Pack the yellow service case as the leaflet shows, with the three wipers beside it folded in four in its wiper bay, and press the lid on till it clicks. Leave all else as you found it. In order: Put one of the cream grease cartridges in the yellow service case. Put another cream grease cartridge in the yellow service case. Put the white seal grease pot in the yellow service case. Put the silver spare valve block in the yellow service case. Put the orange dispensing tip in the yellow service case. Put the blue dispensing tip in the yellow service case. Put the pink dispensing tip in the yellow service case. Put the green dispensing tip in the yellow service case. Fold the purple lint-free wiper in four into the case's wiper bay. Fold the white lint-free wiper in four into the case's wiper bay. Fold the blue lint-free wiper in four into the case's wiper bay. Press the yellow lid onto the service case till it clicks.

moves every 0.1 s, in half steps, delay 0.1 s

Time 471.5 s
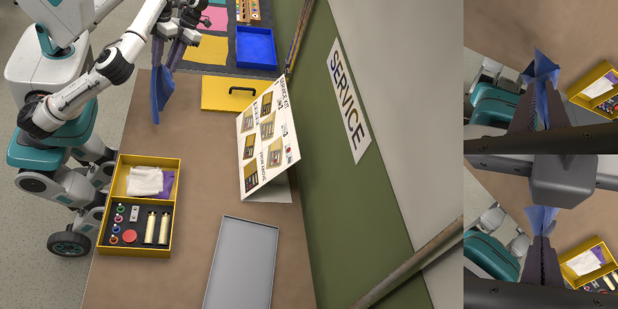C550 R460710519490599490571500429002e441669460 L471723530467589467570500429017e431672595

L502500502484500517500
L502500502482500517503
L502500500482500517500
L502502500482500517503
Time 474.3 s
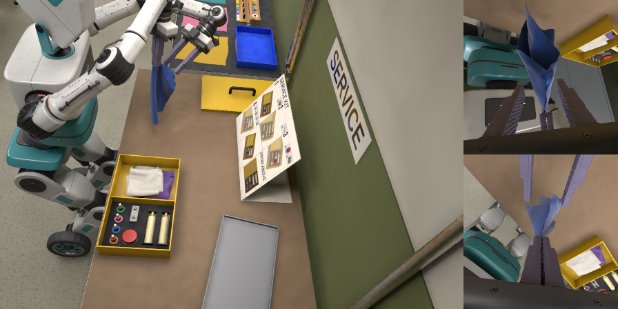C550 R460710519490599490571500429002e441669460 L471721530440554440570500429056e441690597

L491506491509500491500
L491506489509500491500
L491506489509500491500
L491506489509500491500
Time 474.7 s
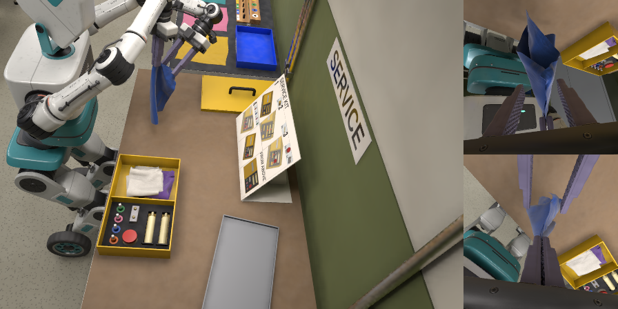C550 R460710519490599490571500429002e441669460 L469722528445563445570500429056e439685597

L491506491509500491500
L493504493507500493500
L496502496504500496500
hold
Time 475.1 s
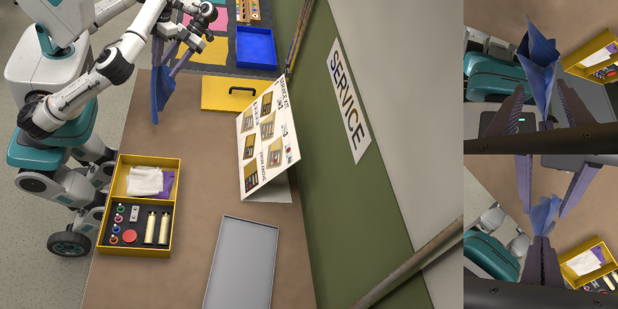C550 R460710519490599490571500429002e441669460 L467723526449569449570500429056e437682598

L500500498
hold
hold
L498502498500500500490
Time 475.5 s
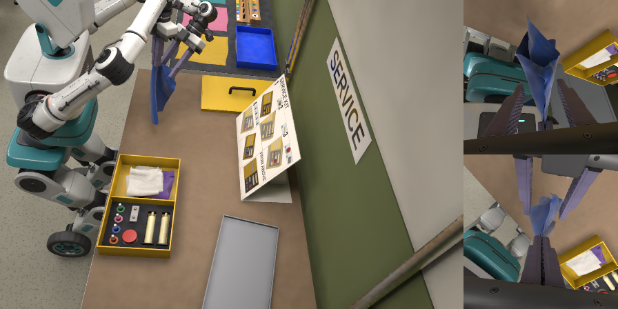C550 R460710519490599490571500429002e441669460 L467723526449569449570500429056e437682597

L498504496500500500480
L498506496
L498506496500500500470
L500502496
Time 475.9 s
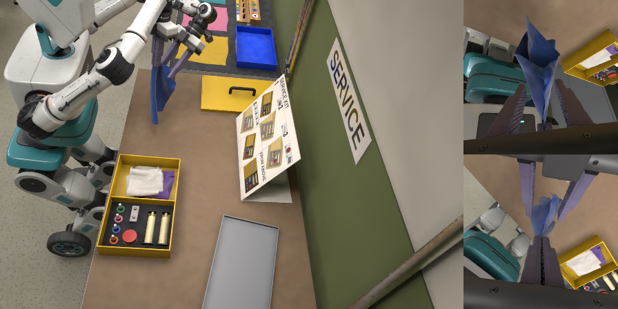C550 R460710519490599490571500429002e441669460 L467724525449569449570500429039e437682597

hold
hold
hold
L500500500500500500490
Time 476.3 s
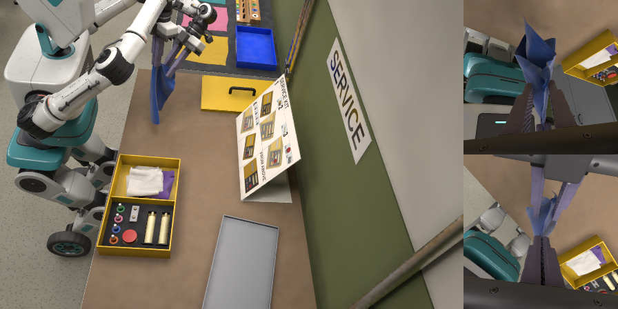C550 R460710519490599490571500429002e441669460 L467724524449569449570500429026e437682597

hold
hold
hold
L500500500500500500492
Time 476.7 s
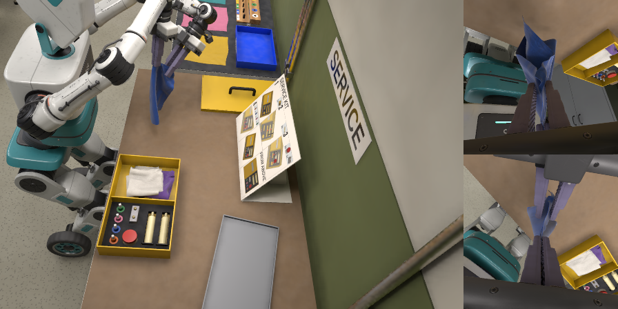C550 R460710519490599490571500429002e441669460 L467724524449569449570500429016e437682597

L498500502500500500492
L498500502500500500495
hold
hold
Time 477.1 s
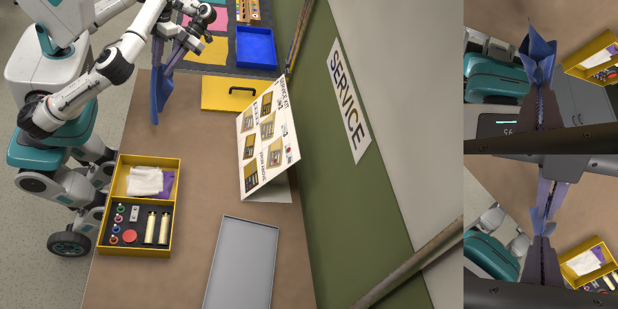C550 R460710519490599490571500429002e441669460 L467724525449569449570500429006e437682597

hold
hold
hold
hold
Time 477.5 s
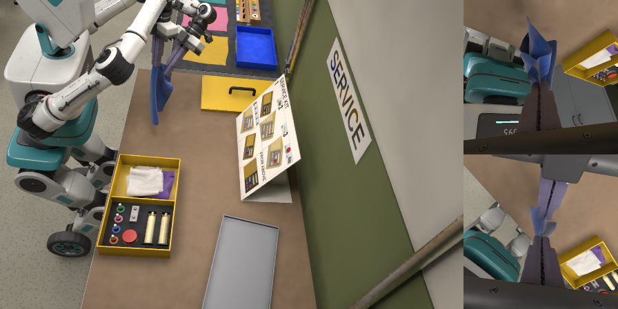C550 R460710519490599490571500429002e441669460 L467724525449569449570500429002e437682597

hold
hold
hold
hold
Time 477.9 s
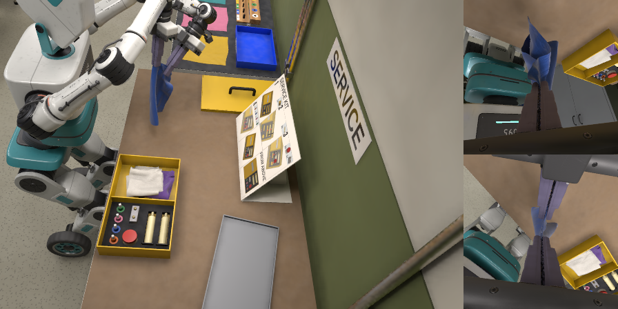C550 R460710519490599490571500429002e441669460 L467724525449569449570500429002e437682597

hold
hold
hold
hold
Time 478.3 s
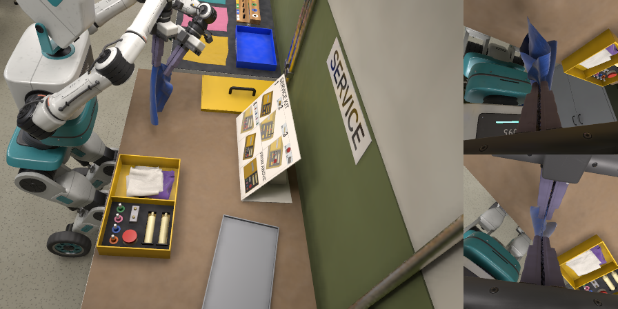C550 R460710519490599490571500429002e441669460 L467724525449569449570500429002e437682597

hold
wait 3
L502502504
R500500500500500498500 L503504506502500498500
R500498500502500496500 L505502506505500494500
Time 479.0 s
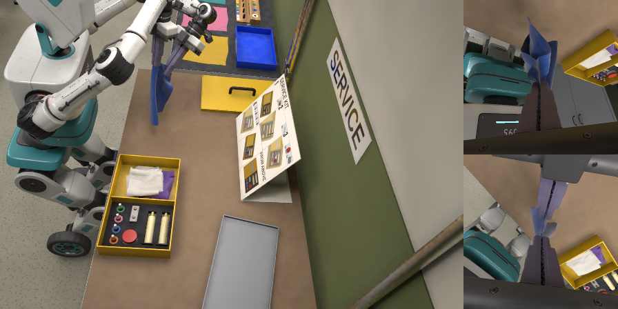C550 R460710519490599490571500429002e441669460 L467724525449569449570500429002e437682598

R500496498 L507496507509500493500
R500494498504500496500 L509492509511500489500
R502492500506500495500 L511490511513500487500
R500492500506500495500 L511486511513500485500
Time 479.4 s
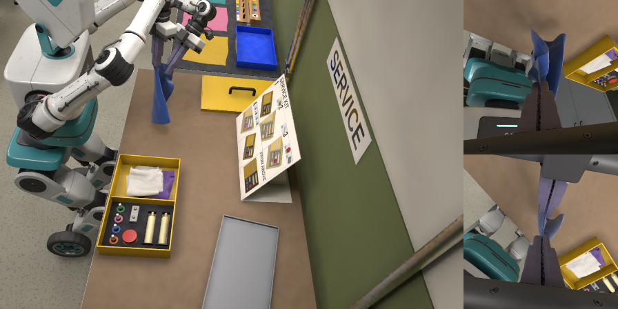C550 R461710520494600493570500429002e441668457 L469723526454576454570500429002e436678596

R500492498505500494500 L511486511515500485500
R502492498505500494500 L513484513515500485500
R502490500506498495500 L513484513517500485500
R500492500506498495500 L513484513518498483500
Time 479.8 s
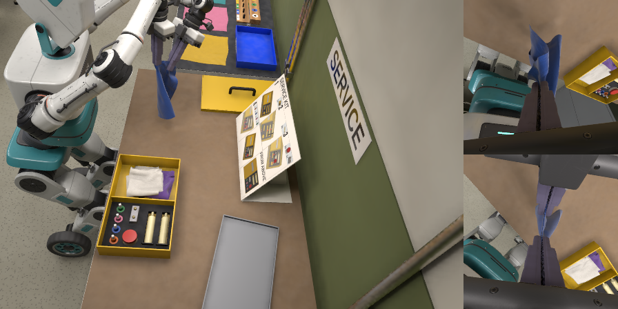C550 R461708520499600498570499429002e441667454 L471720528462585462570500429002e433673593

R500492498506500495500 L511482511516498483500
R500492498506500495500e492488481 L511482513516500483500
R500492500506500495500e492488481 L511482511515500485500
R500492500507500493500e497494484 L511480511517500485500
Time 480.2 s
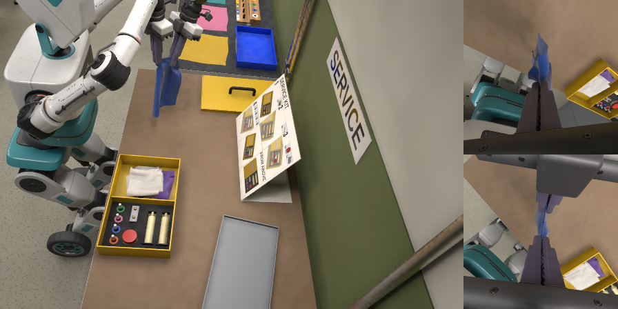C550 R462707520504600503571500429002e439665450 L473716531473592473570499429002e430667590

R500492498505500492500e497496484 L509480511518500483500
R500494498505500494500e497496484 L509480509516498483500
R500494500506498495500 L509480509516498483500
R500494498506500497500 L509480509515500485500
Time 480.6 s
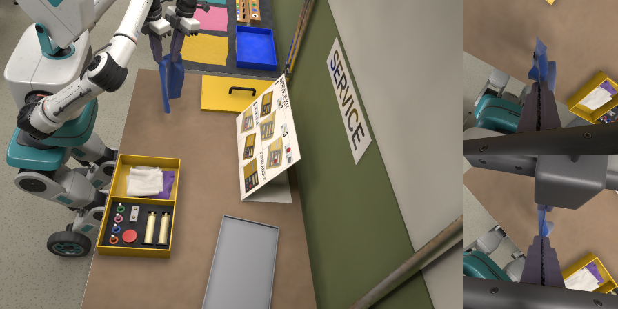C550 R462705521509599508571499429002e439665446 L474711532484597483570500429002e426662587

R500494496504500496500 L507480509513500487500
R498496498502500496500 L507484509511500489500
R498498498502500498500 L505488506509500491500
L505492506507498493500
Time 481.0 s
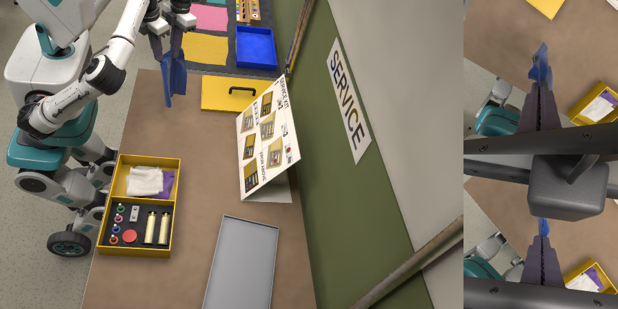C550 R463704521513598513570500429002e439664443 L475708533492599492570500428002e424659584

R498500496500498500500 L506494505504498496500
hold
hold
hold
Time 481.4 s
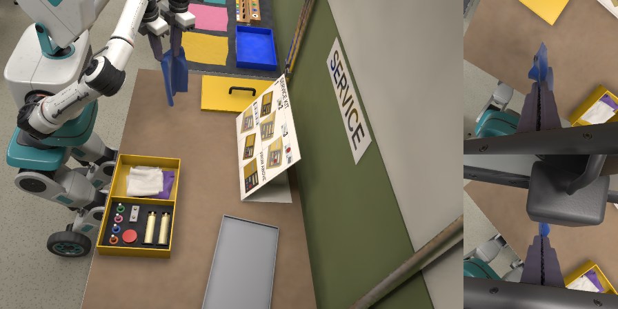C550 R463703521514598514571500429002e439664443 L475707533494600495570500429002e423658583

hold
hold
hold
hold
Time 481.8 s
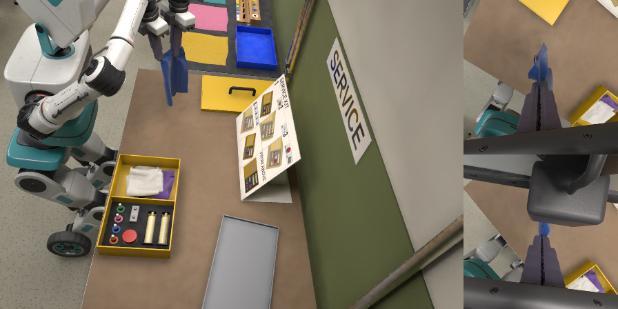C550 R463703521514598514571500430002e439664443 L475707533494600495570500429002e423658583

hold
L504498504
hold
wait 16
R492506499 L499502506e492494503
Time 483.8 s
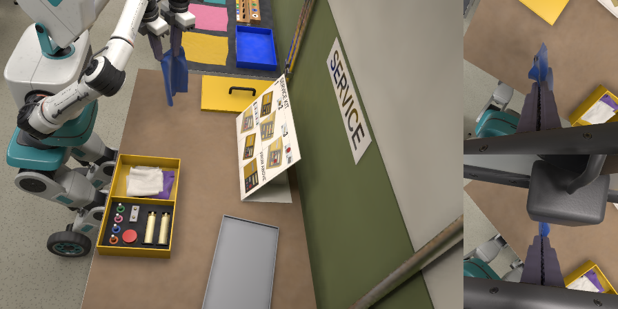C550 R463703521514598514571500429002e439664443 L475707533494600495570500429002e423658583

R486510501 L491506507e487494509
R476514504 L481512512
R467518509 L473518516
R463522511 L468520517
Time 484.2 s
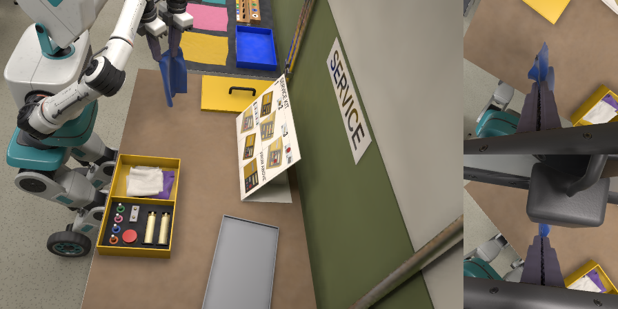C550 R461705522514598514571500429002e439664443 L473709534494600495570500429002e421657586

R461524513 L464522517
R461522513498500502500 L465524515498500502500
R461524511 L467524515
R469526507e496496504 L471526512
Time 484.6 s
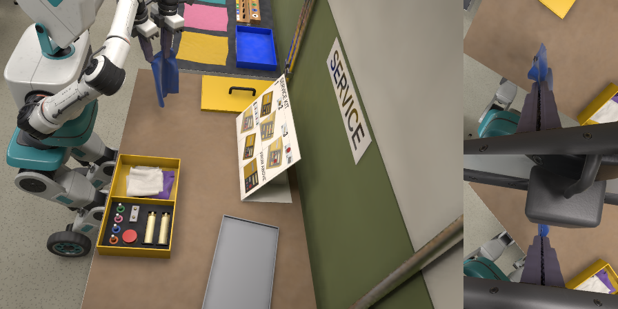C550 R453709525514598514571500429002e439664444 L465714537495600494570500429002e416657594

R480530502 L481530506
R492536495 L494536499
R505542490 L507542493
R511544487 L513544489
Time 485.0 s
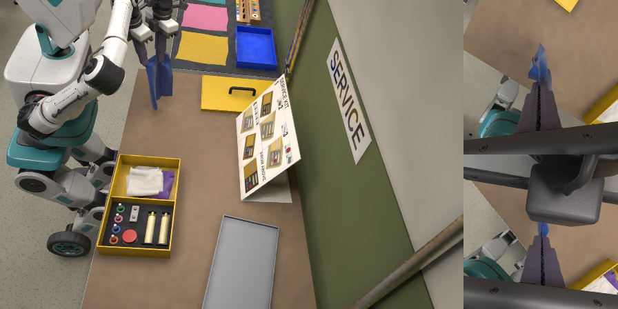C550 R449717526514598514571499429002e440665442 L461721538494600494570500429002e416659598

R513542485 L515542487
R516538479 L519538484
R520536476 L522534478
R522534474 L524532478e522504476
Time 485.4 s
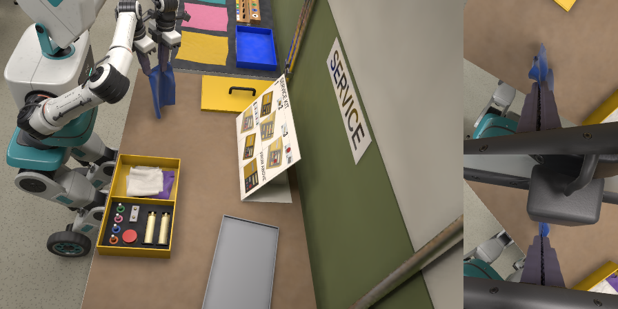C550 R453725522514598514571500429002e443670438 L465730535494600494570500429002e421661595

R522534476 L524532478
R522534476e506512478 L526532478
R522534474 L524532478
R522534474 L524532478
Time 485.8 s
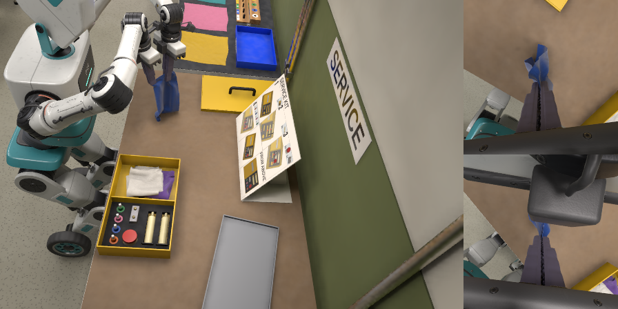C550 R458732517514598514571500429002e444673433 L470737530494600494570500429002e426663590

R522534474 L524532478
R522534474 L526532476
R522534476 L526532476
R522534476 L524532478
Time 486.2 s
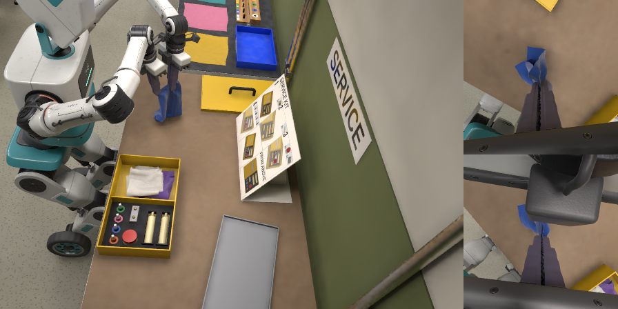C550 R463739512514598514571500429002e446677428 L475744524493600494570500429002e431666584

R524534474 L524530478
R522534474 L524530478
R522534474 L524532478
R522534474 L526530478
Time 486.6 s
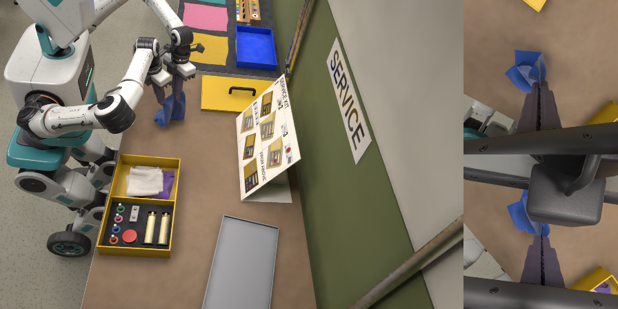C550 R467745508514598514571500429002e447681424 L479750520494600494570500429002e435669580

R522534474 L526530478
R522534474 L526530478
R522534474e501516484 L526530480
R522534474e499512484 L526530480
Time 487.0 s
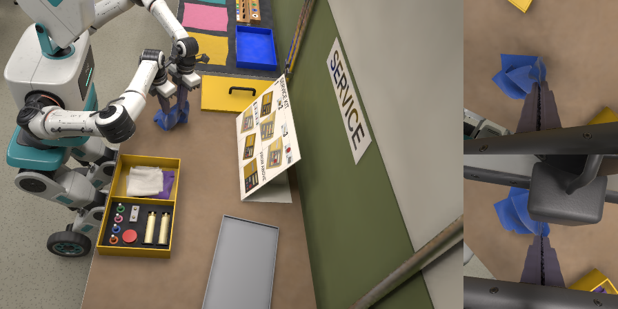C550 R473753502514598514571500429002e448686419 L485757514493600494570500429002e441675573

R522534474 L524530478
R520536474 L524530478
R522536474 L526530478500500500500
R522534474500500502500 L526528480502500502500
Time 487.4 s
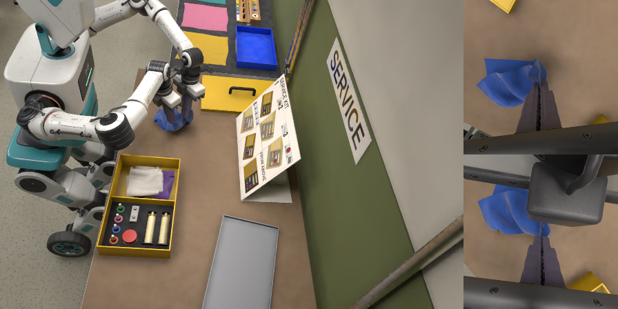C550 R477759498514598514571500429002e448689416 L489763510493600494570500429002e444679568

R520534474502500504500 L524528480504500502500
R520536474502500504500 L524528480
R520536474502498504500 L526528480504500500500
R520536476502498504500 L526528482504500502500
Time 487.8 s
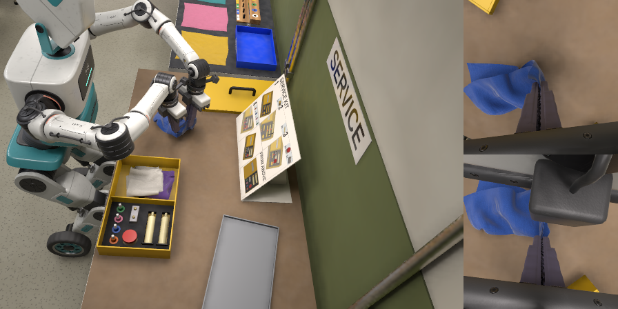C550 R483767492512598516571502430002e448696411 L494770504491600496570503429002e448689557

R520536476502500504500 L526530482e513550461
R518536475500500504500 L523530484502500502500e507552466
R514536477500500504500 L521528486e507550460
R510530483 L517520489502500500500e503540470
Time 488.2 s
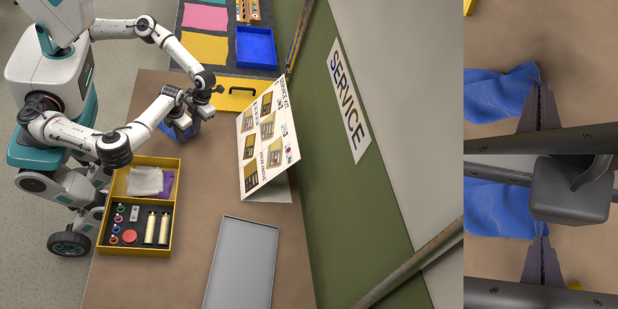C550 R487774488510598518571505430002e448700408 L499777500489599497570506429002e449700548

R505520488500500502500 L510510495e503526484
R501510492 L506502501
R499506494
hold
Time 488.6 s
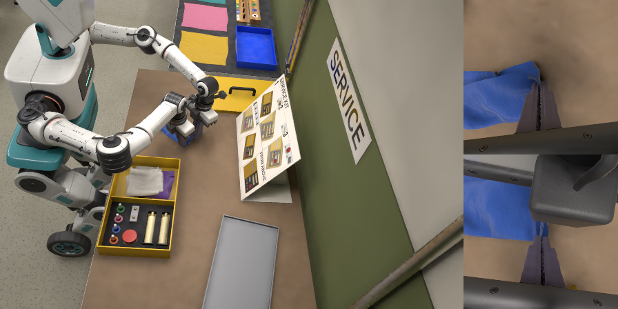C550 R489777486510598519571506430002e448702407 L500780498489599498570507429002e450704546

hold
R496506496 L504502502500500496500
R496510496 L502504502499500490500
R498512498 L502506502495498488500
